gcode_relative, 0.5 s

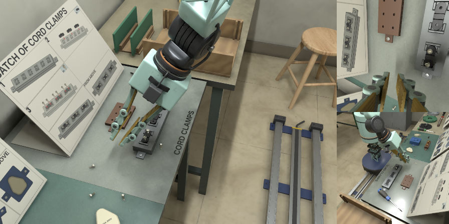R 675 -460 81, 47 28 -83, -88 5 -48, 18. Camera 394 28 726, 21 -67 -71, -96 -29 0

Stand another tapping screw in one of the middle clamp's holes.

G91 G1 X16.8 Y19.9 Z-3.6 A-20.6 B7.6 C38.5 S17.7
